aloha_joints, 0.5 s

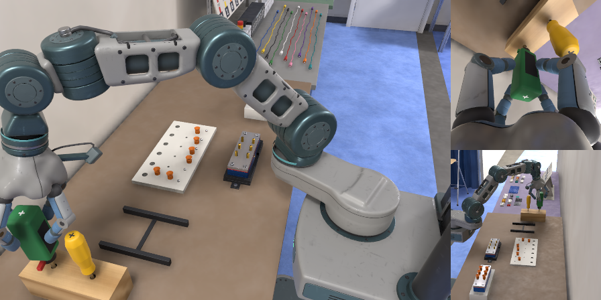R joints 21 -64 36 59 -8 69 -43, 601 324 192, 17 22 -96, -8 97 21, 58, tips 0 -39 157, 38 0 157, 0 39 157, -38 0 157. Torso joints 581. Base. Camera 164 562 654, 26 -73 -63, -94 -33 -1
[0.372, -1.111, 0.635, 1.026, -0.142, 1.197, -0.755, 0.36, 0.000, -0.039, 0.157, 0.038, 0.000, 0.157, 0.000, 0.039, 0.157, -0.038, 0.000, 0.157, 0.581, 0.000, 0.000, 0.000]

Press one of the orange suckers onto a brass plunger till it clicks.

[0.258, -0.953, 0.584, 0.926, -0.286, 1.343, -0.649, 0.36, 0.000, -0.038, 0.158, 0.038, 0.000, 0.157, 0.000, 0.038, 0.157, -0.038, 0.000, 0.157, 0.581, 0.000, 0.000, 0.000]
